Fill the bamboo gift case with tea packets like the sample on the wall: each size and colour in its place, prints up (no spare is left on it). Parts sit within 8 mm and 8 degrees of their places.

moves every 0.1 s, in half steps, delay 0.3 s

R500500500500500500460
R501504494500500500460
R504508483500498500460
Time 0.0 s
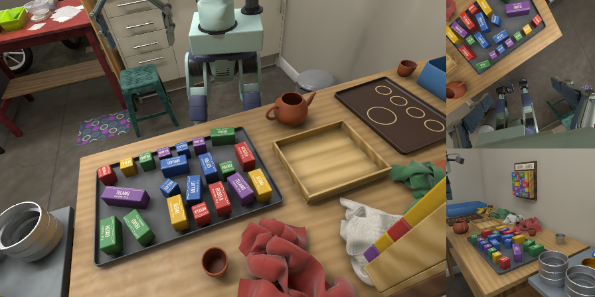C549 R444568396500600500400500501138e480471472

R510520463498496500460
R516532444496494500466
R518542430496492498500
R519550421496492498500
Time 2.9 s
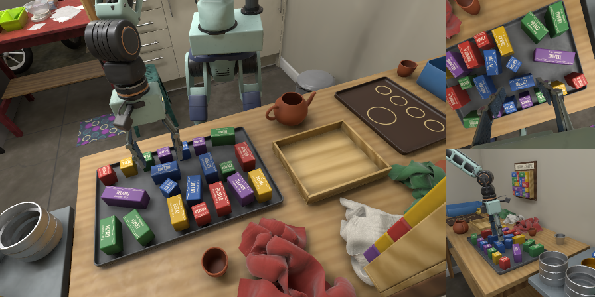C549 R451615346502599489403500477080e467497425

hold
hold
R500508500
R500518500500498500500
R500530500
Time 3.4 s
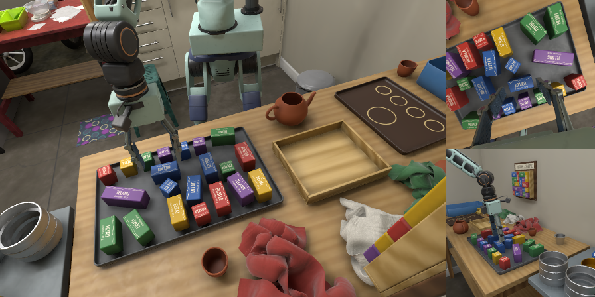C549 R450615345502599488403500477080e467498425

R500536500
R500532500
R500522498
R500512500
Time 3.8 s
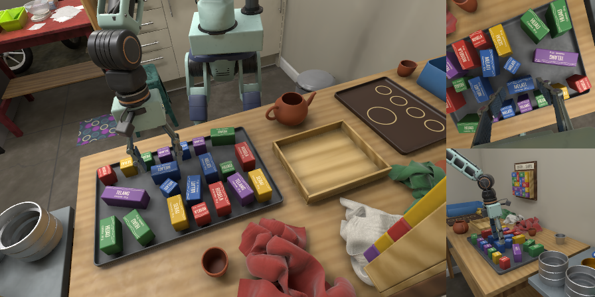C549 R450619345503599488403500476080e466499424

hold
hold
hold
R500500500500500500488
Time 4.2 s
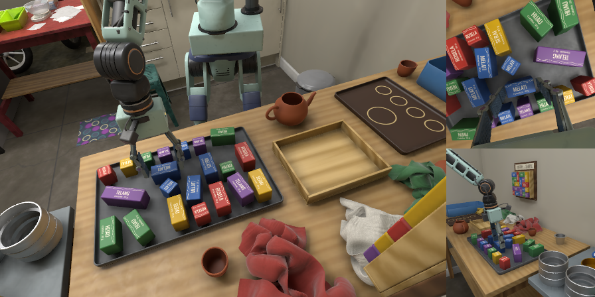C549 R450624345503599489403500476080e466502422

hold
hold
hold
R500492500
R500480500500500500497
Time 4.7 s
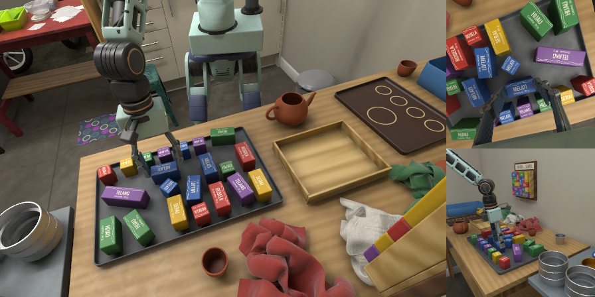C549 R450624345503599488403500476070e466502422

R502460500
R502436500
R518426500
R544436501
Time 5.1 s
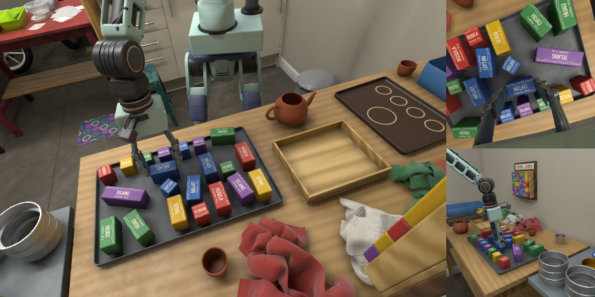C549 R450622345502599488403500476070e466501423

R572454498500498500500
R592470498
R600484497500498500500
R604494498
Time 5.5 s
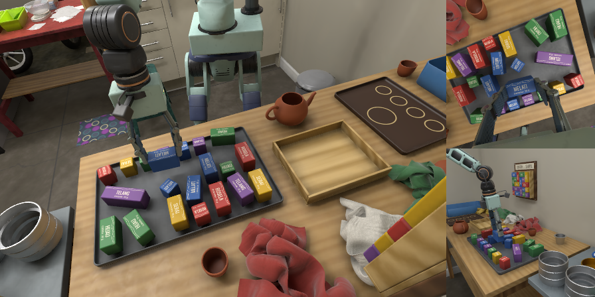C549 R455608345502599488403500477070e470494428

R606500498
R604500498500498500500
R602500497500496500500
R604500498
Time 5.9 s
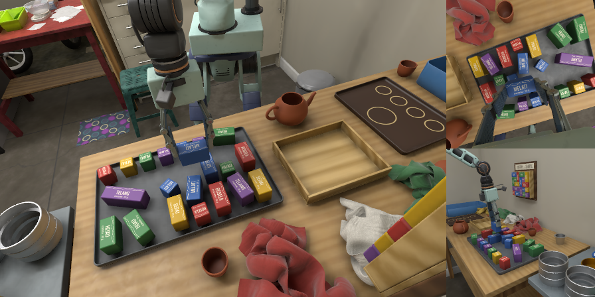C549 R476603345502599488403499475070e479491430

R606500498502498498500
R606500498500498498500
R602500497
R602500499500498500500
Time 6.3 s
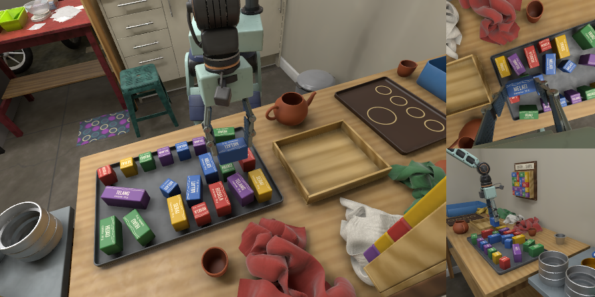C549 R499603344502599488404499474070e489491429

R604502498500496500500
R604500498
R604498498500498498500
R604500498500498498500
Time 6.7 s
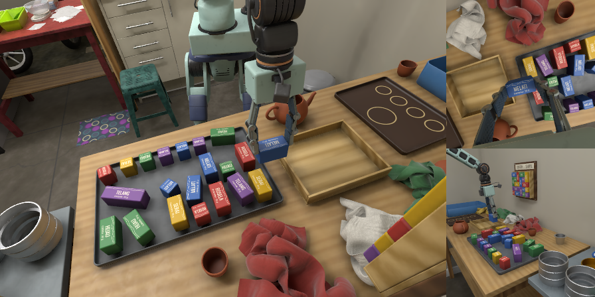C549 R522603344503599488404499472070e499494427

R602502499500498500500
R604500498500498500500
R604502498500498498500
R602506497500498498500
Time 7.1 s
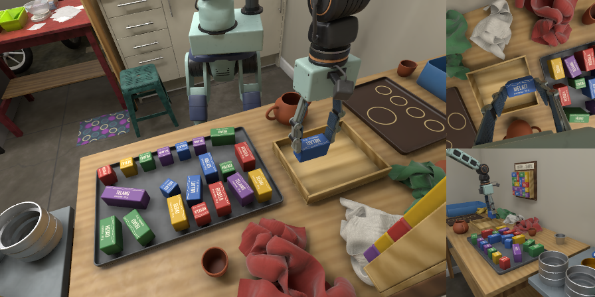C549 R545603343503599489404500471070e510499425

R596512497
R580518499498498500500
R556518500
R530518499
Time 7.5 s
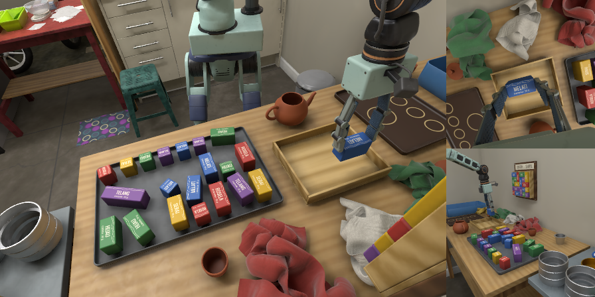C549 R568604342503599489405500469070e522508422

R510514499500498498500
R504508500
hold
hold
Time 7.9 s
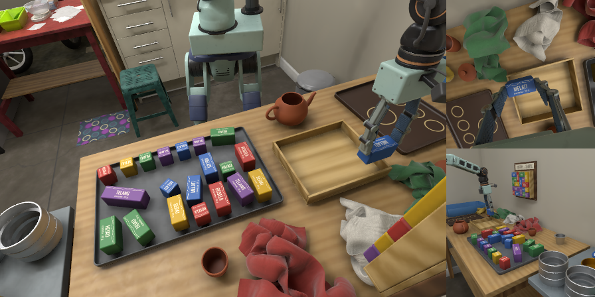C549 R581608342503599488405499469070e530517420

hold
hold
R498502496
R497506494
R498512496502500500500
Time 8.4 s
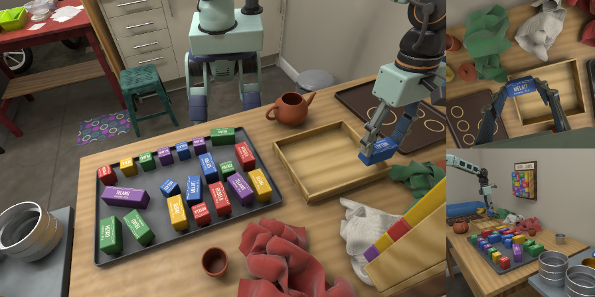C549 R581609342504599488405500468070e530518420

R498516496
R500520498
R500524500
R500532500
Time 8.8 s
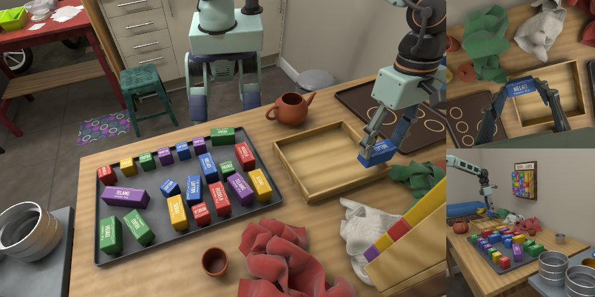C549 R581610341504599489405500468070e530519419

R502540498
R506540495
R508532497
R504520498
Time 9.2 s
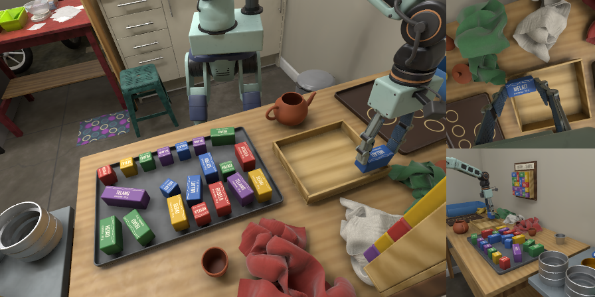C549 R581616341504599489405500468070e530521418

R502508498
R500502498
hold
hold
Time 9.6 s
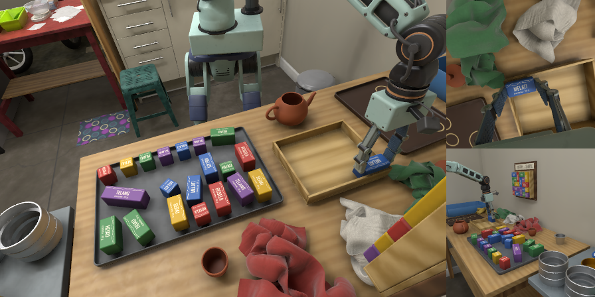C549 R582623340504599489405500468070e532526417

R500500500500500500508
hold
hold
hold
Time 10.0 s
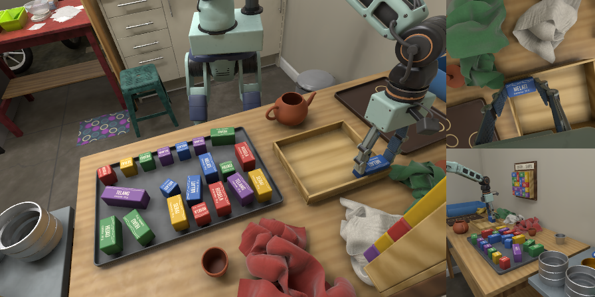C549 R582623340504599489405500468070e532526417

R500494500
R500480500
R489464505500502500500
R469452514
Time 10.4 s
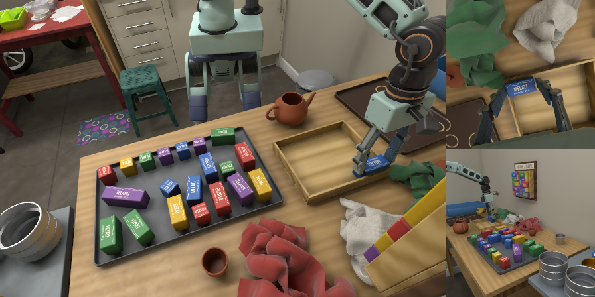C549 R582623340504599489405500468078e532526417

R444454520502504500500
R419466529504508500500
R401484535504508502500
R400492539504508502500
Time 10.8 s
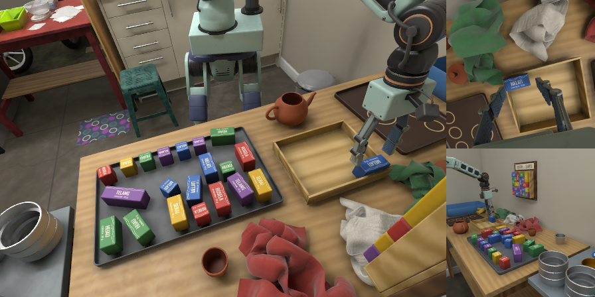C549 R577615342504599489405500469078e529519419

R398498540504508502500
R398500540504508502500
R398500538504508502500
R400500537504508502500
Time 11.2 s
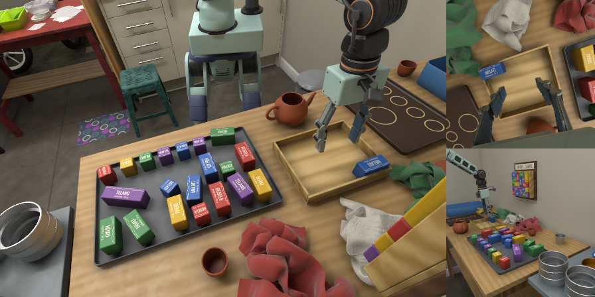C549 R556611350503600491403501475078e518503424

R400500537504510502500
R400500539504508502500
R400500537504508504500
R400500537504508504500
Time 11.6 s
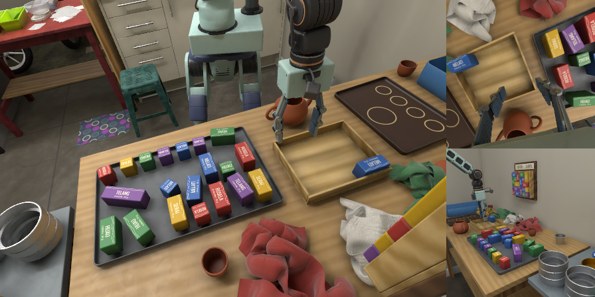C549 R534611359502600493402501481078e507493430

R400502537504508502500
R400504537504508502500
R405506535504508502500
R417510531504508502500
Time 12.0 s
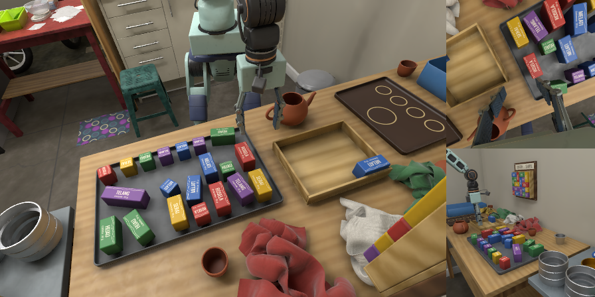C549 R512611367501600495401500487078e497486436

R438512525
R463514514502502502500
R483512506
R494508503
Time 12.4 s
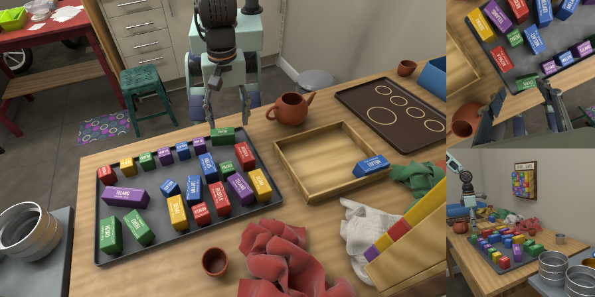C549 R492613375500600497400500493078e490483440

R498502500
R500500500
hold
hold
